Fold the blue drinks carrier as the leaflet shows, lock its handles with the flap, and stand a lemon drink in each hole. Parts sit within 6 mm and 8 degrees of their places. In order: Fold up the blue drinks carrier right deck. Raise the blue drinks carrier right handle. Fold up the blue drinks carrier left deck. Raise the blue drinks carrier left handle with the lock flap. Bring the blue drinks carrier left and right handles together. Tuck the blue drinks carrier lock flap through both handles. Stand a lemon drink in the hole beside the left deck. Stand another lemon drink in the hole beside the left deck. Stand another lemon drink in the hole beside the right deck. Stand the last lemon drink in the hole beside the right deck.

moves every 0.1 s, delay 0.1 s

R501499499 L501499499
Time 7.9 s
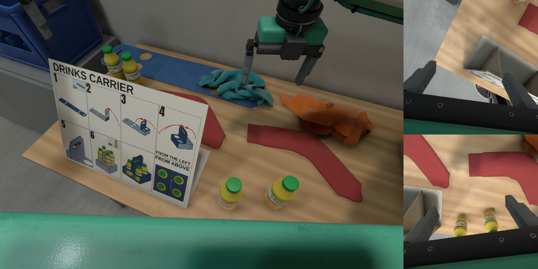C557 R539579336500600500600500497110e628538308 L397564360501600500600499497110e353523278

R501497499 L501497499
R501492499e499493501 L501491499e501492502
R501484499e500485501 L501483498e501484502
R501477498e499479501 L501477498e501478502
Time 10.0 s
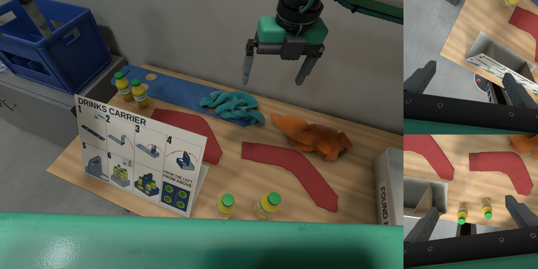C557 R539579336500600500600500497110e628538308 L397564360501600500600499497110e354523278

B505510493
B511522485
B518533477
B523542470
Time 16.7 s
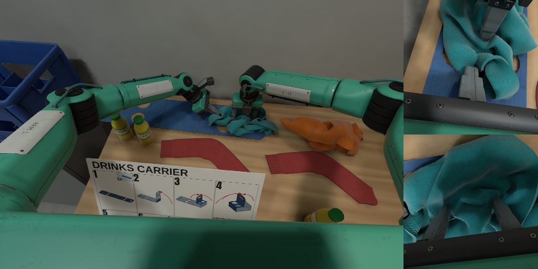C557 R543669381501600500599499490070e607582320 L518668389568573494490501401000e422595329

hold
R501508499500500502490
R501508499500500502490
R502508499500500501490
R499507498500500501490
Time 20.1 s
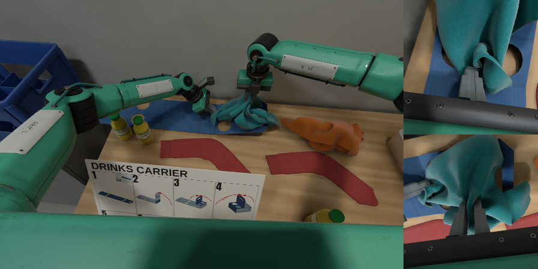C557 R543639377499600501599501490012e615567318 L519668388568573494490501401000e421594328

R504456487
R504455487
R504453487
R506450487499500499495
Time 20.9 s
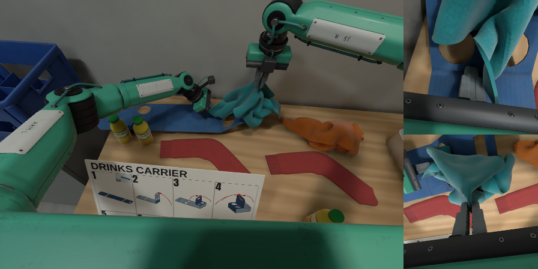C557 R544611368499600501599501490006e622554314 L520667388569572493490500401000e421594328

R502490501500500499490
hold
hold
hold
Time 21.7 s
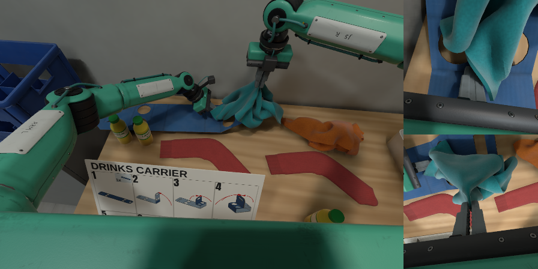C557 R545610368498600499600501490005e622554314 L520667388569572493490500401000e421594328

hold
hold
hold
hold
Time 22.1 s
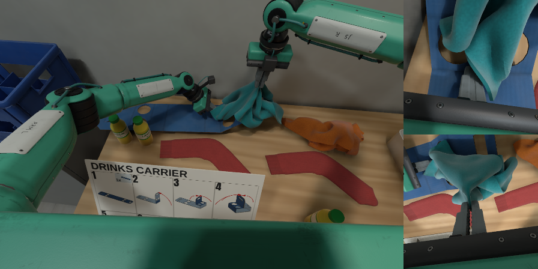C557 R545610368498600499600501490005e622554314 L520667388569572493490500401000e421594328

hold
hold
hold
hold
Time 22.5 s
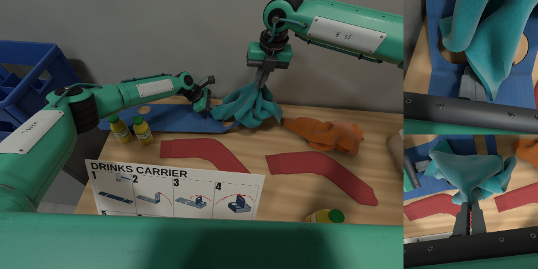C557 R545610368498600499600501490005e622554314 L520667388569572493490500401000e421594328

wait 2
R511510496
R520529492
R525539489
R525540488
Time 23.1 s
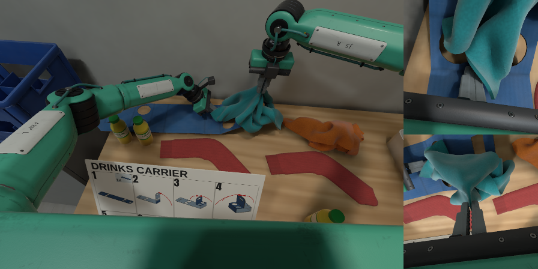C557 R548617366499600500600501490005e625557312 L520668388569572493490500401000e422595328

R524541487e515514486
R522542488
R521542488
R520543488
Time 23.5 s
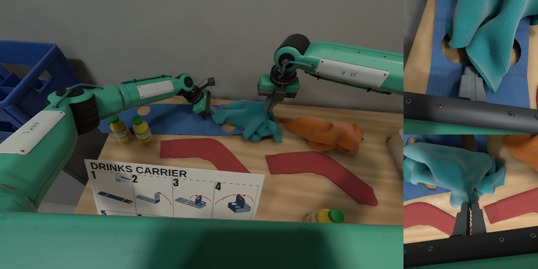C557 R558635362499600500599501490005e632564306 L519669388568573493490501401000e421595328

R519541488
R519539489
R512524493
R504509497
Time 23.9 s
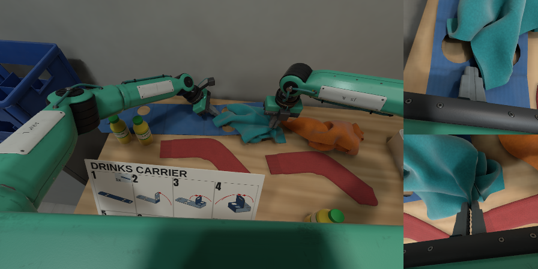C557 R566652357499600500599501490005e636571300 L519669388568573493490501401000e421595328

hold
hold
hold
R511500497 L495510499
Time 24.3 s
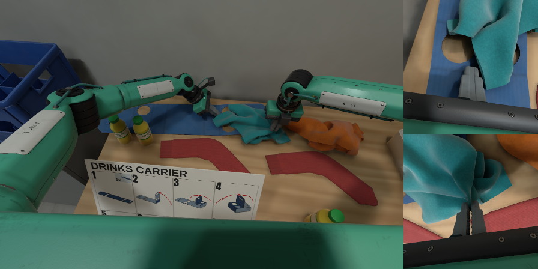C557 R567654356499600501599501490005e637572299 L519669388568573494490501401000e422595328

R523502495 L495512499
R529503495 L495513498
R530503495
R532503495499501497500
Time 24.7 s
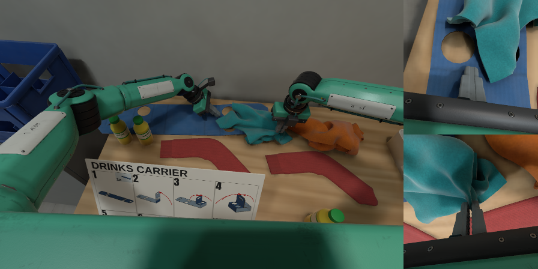C557 R574655356497600501600503490005e641572295 L520669388568573494490501401000e422595328

R528502496
R526502496
R525502496
R516501498
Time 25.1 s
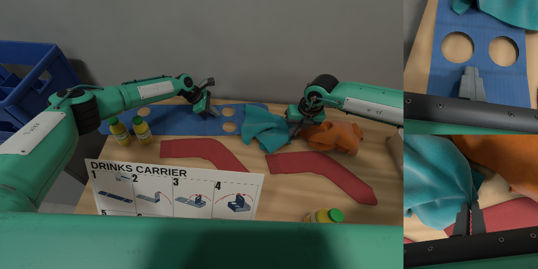C557 R585656354500600500599500490005e646571288 L519669388568573494490501401000e422595329

hold
hold
hold
hold
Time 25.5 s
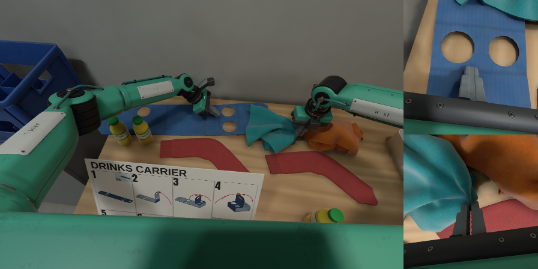C557 R591657353500600500599500490005e647570286 L519669389568573494490501401000e422596329

hold
hold
R498499500
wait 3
R492477494e503489498
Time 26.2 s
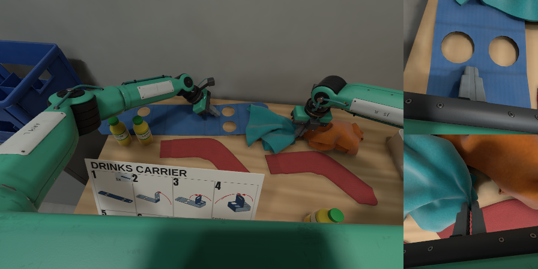C557 R590657353500600500599500490005e647570286 L519669388568573494490501401000e422596329

R485455487e505481496
R479445483
R476448481
R471453480 L494511499
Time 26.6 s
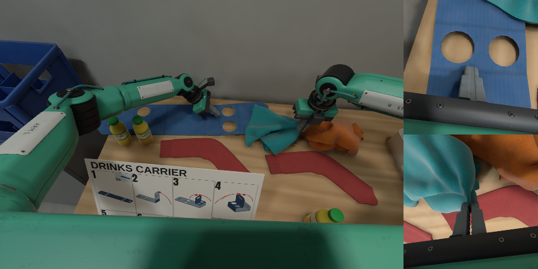C557 R587645350500600501599500490005e649564284 L519669388568573494490501401000e422595329

R465457479 L494510499
R460460477 L494509499
R462463478 L494507499
R476477486e495489510
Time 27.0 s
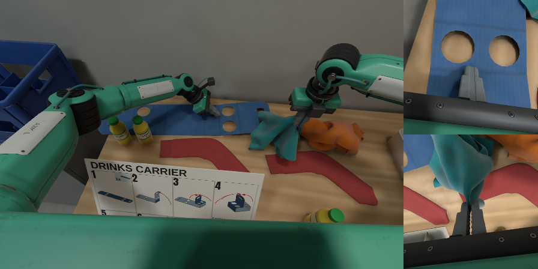C557 R572624340500600501599500490005e648559286 L519669388568573493490501401000e422595329

R491491494
hold
hold
hold
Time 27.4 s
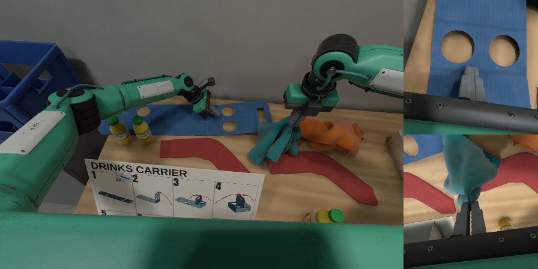C557 R567618336500600500599500490005e647556288 L519669388568573493490501401000e422595328

hold
hold
hold
hold
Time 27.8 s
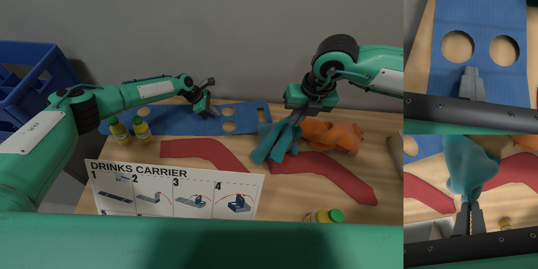C557 R567618336500600500599500490005e647556288 L519669388568573494490501401000e422595328

hold
hold
hold
hold
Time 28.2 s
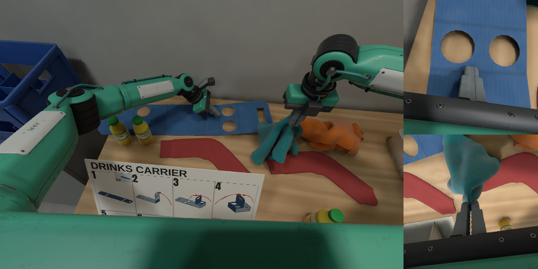C557 R567618336500600500599500490005e647556288 L519669388568573494490501401000e422595328

hold
hold
hold
hold
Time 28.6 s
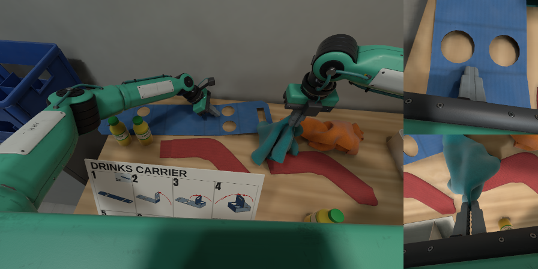C557 R567618336500600500599500490005e647556288 L519669388568573494490501401000e422595328

hold
hold
hold
hold
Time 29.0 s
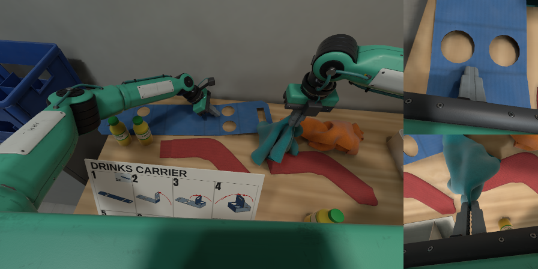C557 R567618336500600500599500490005e647556288 L519669388568573494490501401000e422595328

hold
hold
hold
hold
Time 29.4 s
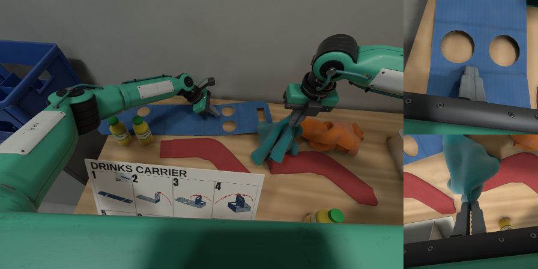C557 R567618336500600500599500490005e647556288 L519669388568573494490501401000e422595328

hold
hold
hold
hold
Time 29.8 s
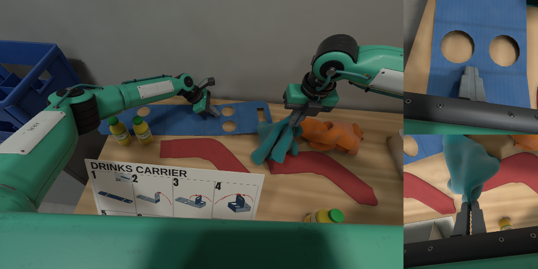C557 R567618336500600500599500490005e647556288 L519669388568573494490501401000e422595328

hold
hold
hold
R480509493
R462521487
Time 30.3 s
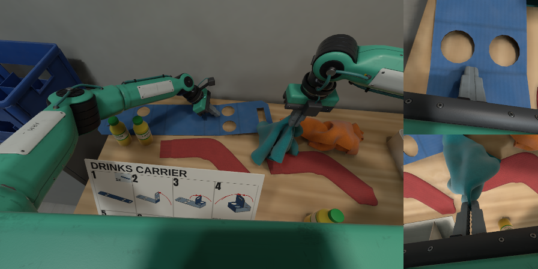C557 R567618336500600500599500490005e647556288 L519669388568573494490501401000e422595328

R461533487
R473540491
R486546495
R493548497
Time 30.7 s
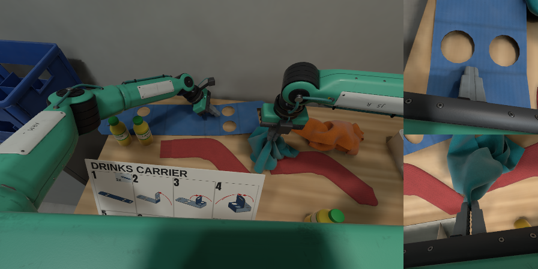C557 R553633331500600500599500490005e640563298 L519669388568573493490501401000e422595328

R497549499501500500500e493521504
R499549499
R500548500
R500545500
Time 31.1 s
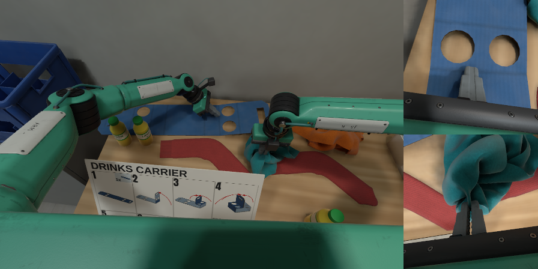C557 R552654330500600500599500490005e636573299 L519669388568573494490501401000e422595328

R499528499
R499511499
hold
hold
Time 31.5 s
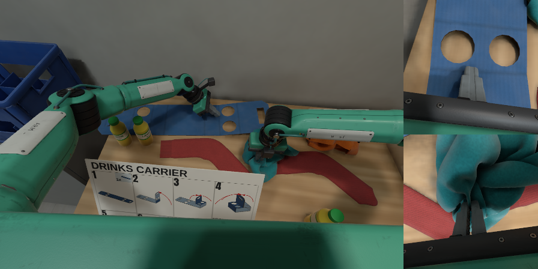C557 R552663331500600501599500490005e635578300 L519669388568573494490501401000e422595329

R500503500499500500540 L494496498500498502540
R500503500499500500540 L493485497500496502540e486483504
R500503499500500500540 L495475497500496501540
R500496498500500500540 L495470498500496501540
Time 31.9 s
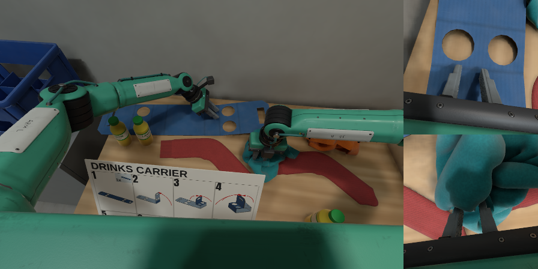C557 R552664330500600500599500490037e635578299 L518665387567574496494501400041e419592328

R500473498500497500526 L491472497500497500500
R499451502500496500500 L485476498500498500500
R493449513500505500500 L479482499
R487462524500517500500e488484516 L475486500e483492497
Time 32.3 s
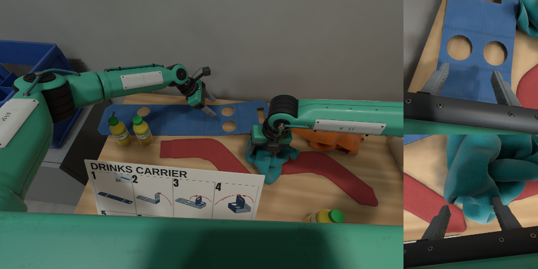C557 R551651331500600501600501492070e636574299 L513655387567575499498501400070e410584329

R484482532500526500500 L473491500e483495496
R484496535500530500500 L472494500500502500500e484498495
R485504534500531500500 L473495500e484499494
R485504534501531500500 L473494500500502500500e485500494
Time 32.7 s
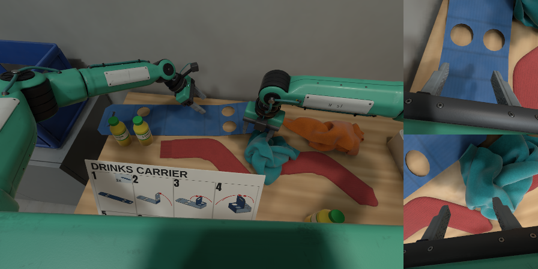C557 R545645345500600500590500456070e630571306 L502652387566575498496501400070e402581327

R484504533501530500500 L473494499500502500500e486500494
R484503534501530500500 L472495500500502500500e487500494
R484504534501531500500 L472495500500502500500e487499494
R485504534501531500500 L473495500
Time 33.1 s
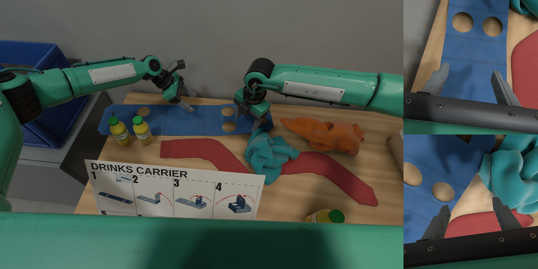C557 R540647358500600500566500425070e620574313 L492650387566575496494501400070e395580324

R485504534501531500500 L474494500500502500500
R485504534501530500500 L473494500500502500500
R485504534501530500500 L472495500500502500500
R486504532501529500500 L475495500
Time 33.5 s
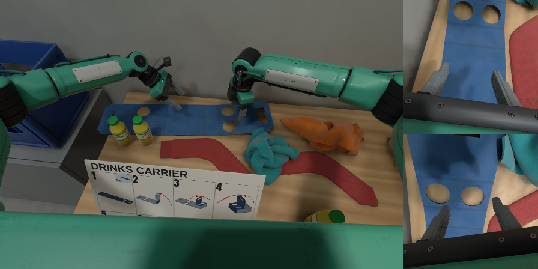C557 R532649374500600500521500402070e609577319 L479647388566575495491501400070e388579320

R491502520501518500500 L484497500500501500500e497498499
R497500506501506500500
hold
L502498498
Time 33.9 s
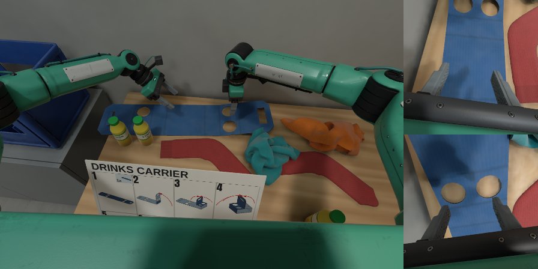C557 R529650381501600500499500400070e601578323 L473647388567574494490501401070e385578318

hold
hold
hold
R501499499 L500498498
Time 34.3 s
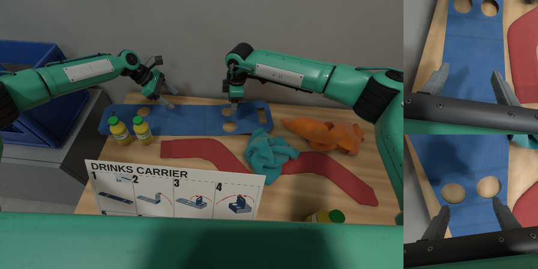C557 R529650381501600500499500400070e601578323 L473647388566574494490501401070e385578318

hold
hold
hold
R499516499
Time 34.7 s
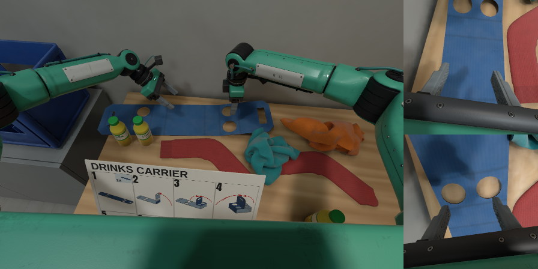C557 R529650381501600500499500400070e601578323 L473646388566574494490501401070e385578318

R498532499
R498537498
R498531499
R499525498
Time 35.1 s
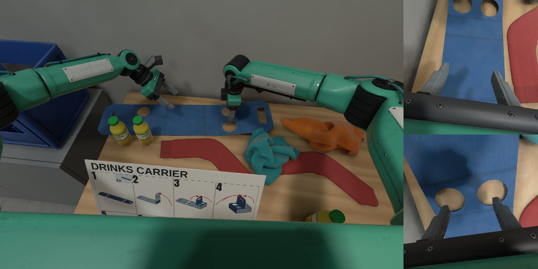C557 R528662381501600500499500400070e599583322 L473646388566574494490501401070e385578318

R500519498
R501517499
R500515499
R500509499
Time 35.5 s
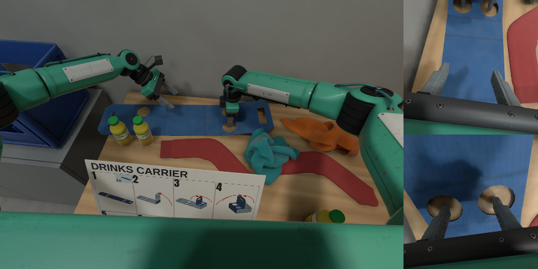C557 R528671381500600500499500400070e596588322 L473646388566574494490501401070e385578318

hold
hold
hold
R500501499500500500460
R500501499500500500460
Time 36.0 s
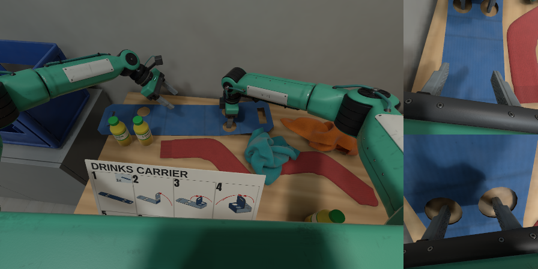C557 R528672381500600500499500400070e595589322 L473646388566574494490501401070e385578318

R501502499500500500460
R501502499500500500460
R501502499500500500490
R501502499500500500490
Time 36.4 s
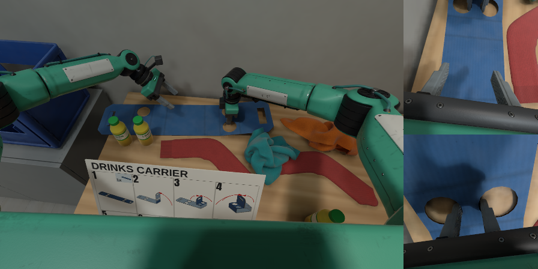C557 R528672381500600500499500400031e595589322 L473646388566574494490501401070e385578319

R501502499500500500490
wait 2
R505500508500505500500
R509498516500509500500 L500502501
R507498513500507500500 L498518505
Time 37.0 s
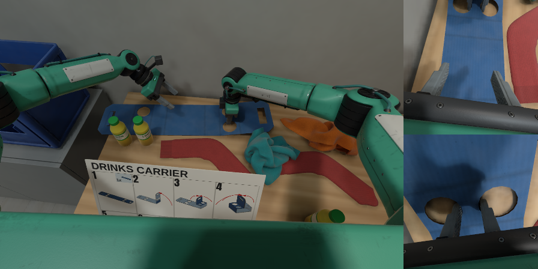C557 R528672382500600500497500400031e595589322 L473646388566574494490501401070e385578319

R503498504 L496534509500499500500
L496536506
L498529502e515516504
L500522500
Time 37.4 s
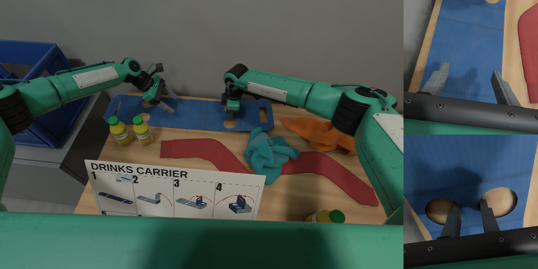C557 R530672386500600500491500400030e594589322 L472656390567574494491500400070e389585318

L501520499
L500521499
L500520499
L500511499
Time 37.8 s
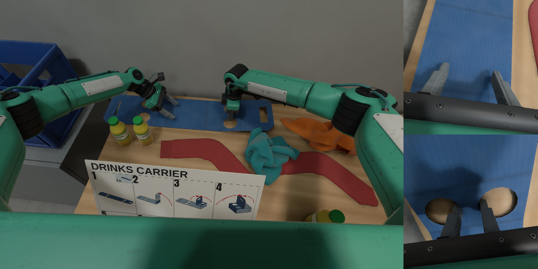C557 R530672386500600500491500400030e594589322 L472666391567574494491501400070e392590319

hold
hold
R499491500500500493500
R497481500499500487500
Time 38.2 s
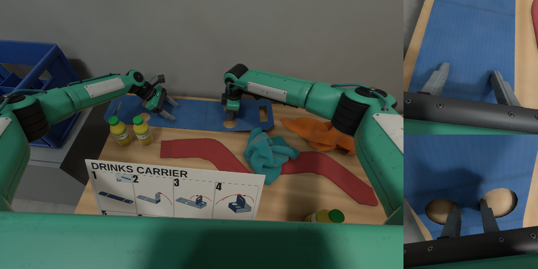C557 R530672386500600500491500400029e594589323 L472669392567574494491501400070e394592319

R493472501499500483500
R489469501498500482500
R483469501498501481500
R479471501499501481500 L501507498
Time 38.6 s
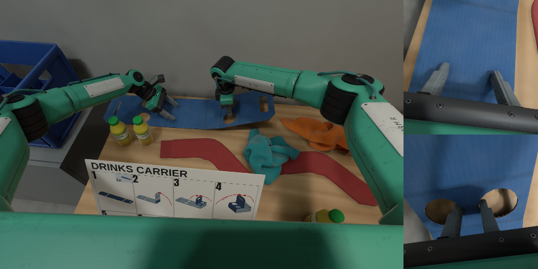C557 R529664386521598498491500400029e583582328 L471669392567574494491501400070e393592319

R474473501499500482500
R471475502499500482500
R470479502498500482500
R472482501499500483500
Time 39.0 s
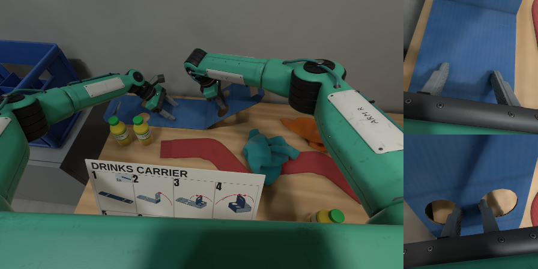C557 R521652387552585495490500400029e560577331 L471669392567574494491501400070e393592319

R481488500499500489500
R491494499500499496490
L502506498500500501500
R499498499
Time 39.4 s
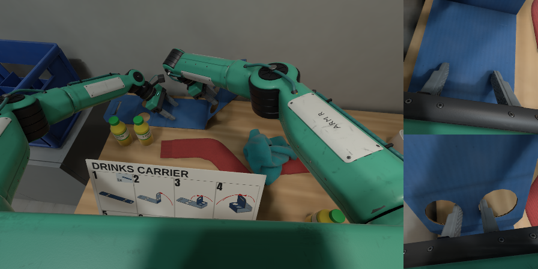C557 R514648388567574494490500400029e541578328 L472669392567574494491501400070e394592319

hold
hold
hold
R498499499501500502540
